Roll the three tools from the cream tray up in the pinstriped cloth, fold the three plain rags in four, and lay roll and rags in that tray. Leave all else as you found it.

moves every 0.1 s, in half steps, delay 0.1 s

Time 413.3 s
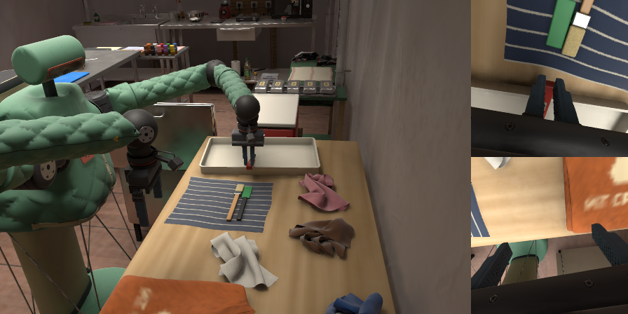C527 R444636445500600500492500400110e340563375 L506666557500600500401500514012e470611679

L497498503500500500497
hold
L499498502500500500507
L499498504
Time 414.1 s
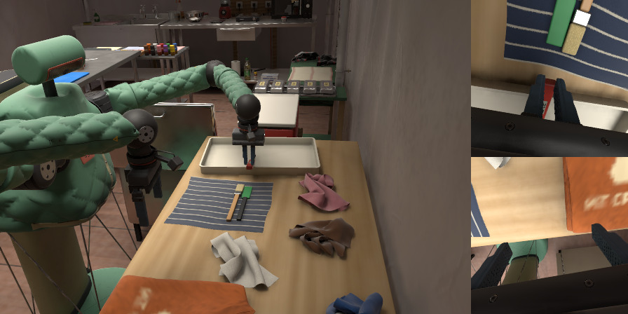C527 R444635445500600500492500400110e340563375 L506666560499600497401500514025e468613683

L506498546489498501514
L504498548489498501500
L503500549486498501508
L502506551485500503500
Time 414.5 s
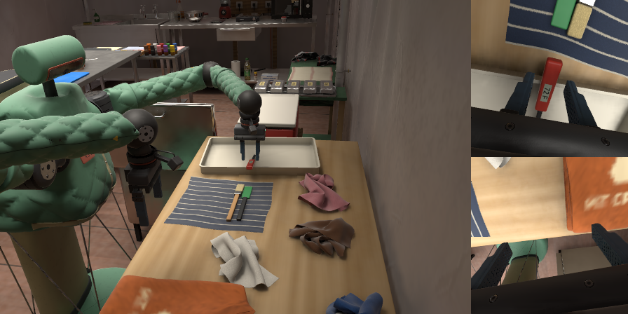C527 R444635445500600500492500400110e339563375 L508667569499599489401500512050e461617695

L503514552483500502500
L504528542486498501500e470530540
L501546521489498501500e483526520
Re513500503 L497544503e496526505
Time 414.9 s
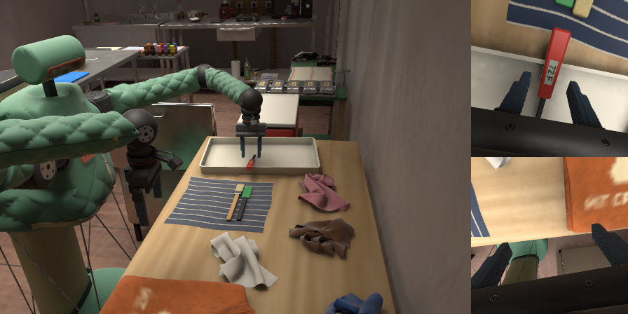C527 R444635445500600500492500400110e339563375 L509672579497597478401500512050e454623704

L498530496497500500500e505524497
L499512494e508512494
Re513490503 Le505504494
hold
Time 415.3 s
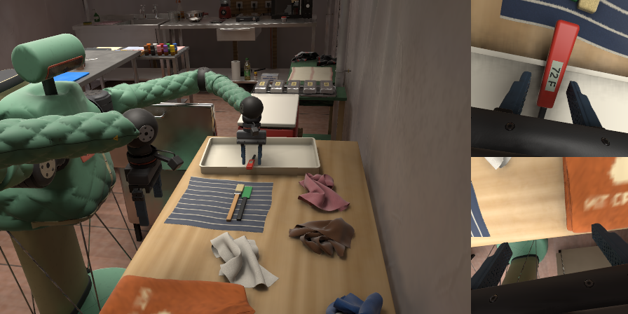C527 R444635445500600500492500400110e340563375 L509678578497597476401500512050e454625704

hold
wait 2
L499498502500500500460
L497498503500500500460
L497498503500500500460
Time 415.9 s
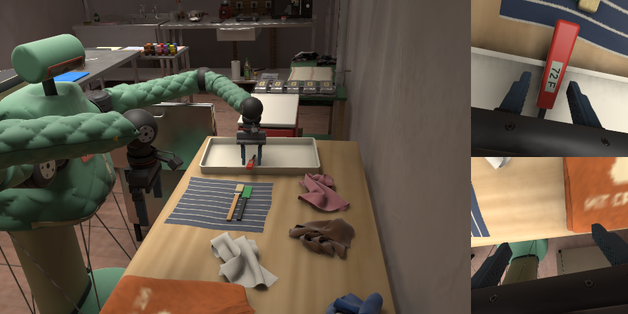C527 R444635445500600500492500400110e340563375 L509678578497597476401500512050e454625704

L499498502500500500460
L497498500500500500476
hold
hold
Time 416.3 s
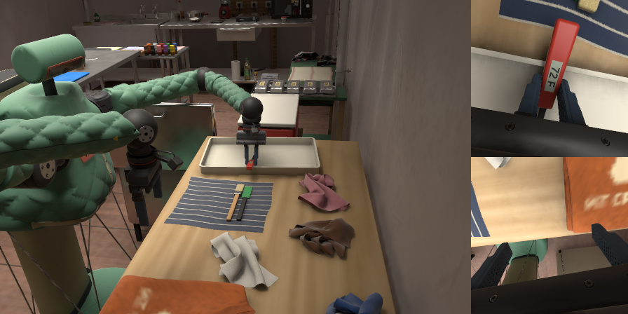C527 R444635445500600500492500400110e340563375 L508678578497597476401500512023e454625704

L499498502
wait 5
L499498504
hold
hold
hold
L499490502501500498500
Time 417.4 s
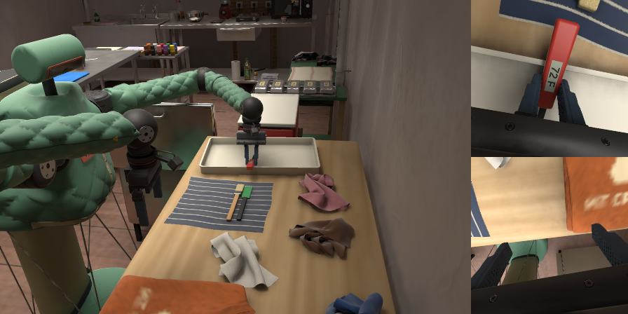C527 R444635445500600500492500400110e340563375 L509678578497597476401500512023e454625704

L499478502507500498500
L497460500513500497500
L497450497517502498500
L495458488517502498500
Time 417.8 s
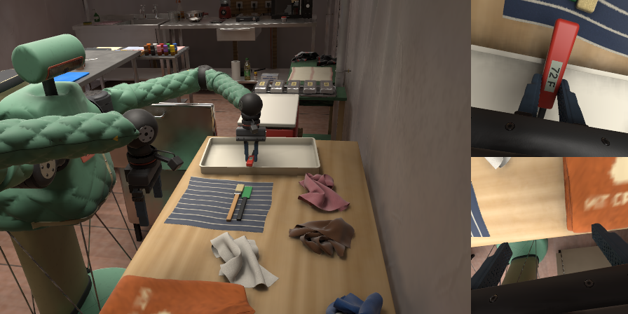C527 R444635445500600500492500400110e340563375 L509671578498599484401500512023e456620701

L492470472515502497500
L487478450513502497500
L483482433511502499500e547476428
L480486424510502498500e548476420
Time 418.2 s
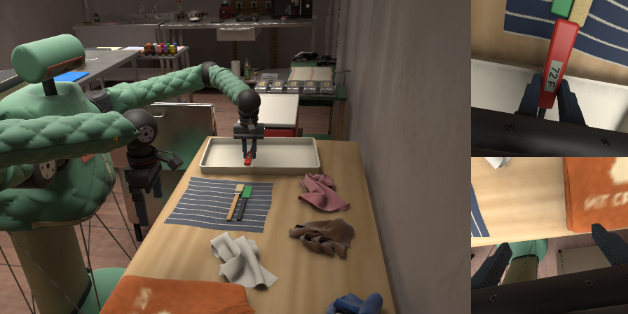C527 R444635445500600500492500400110e340563375 L506666568499600494401500513023e464615690

L478490420510502498500e549482413
L479492422e542490421
L481500427503502500500e537498427
L480504424e536502426
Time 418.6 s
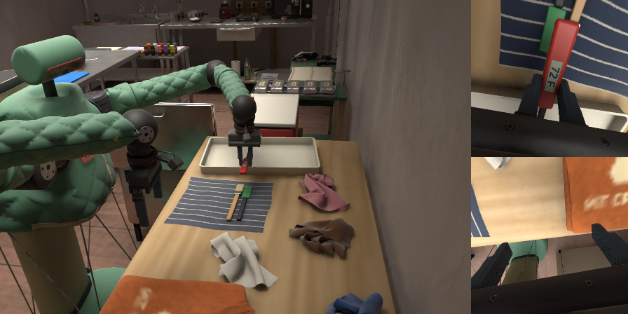C527 R444635445500600500492500400110e340563375 L502666550500600500401500515023e473611674

L478508420500502500500e535506420
L478512420498504499500e532508418
L478514420
L481518427498502499500
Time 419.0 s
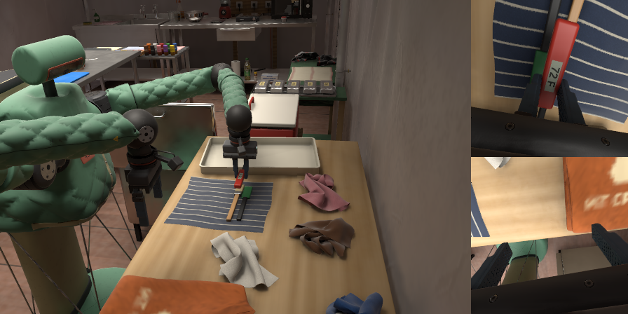C527 R444635445500600500492500400110e340563375 L498669532500600500401500517023e479611657

L484522435500502500500
L488524449
L491528461498502499500
L494536476
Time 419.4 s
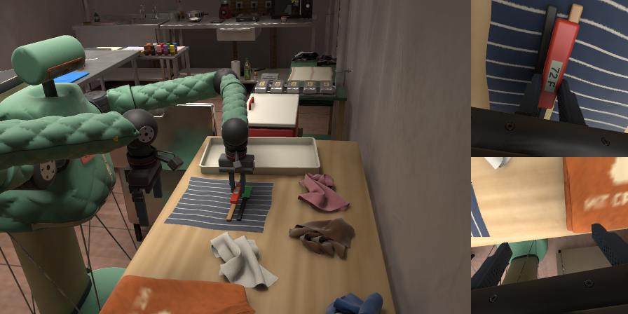C527 R444635445500600500492500400110e340563375 L495675520500600500402500518023e483614646

L495540488
L497532495
L498522499
L499510502
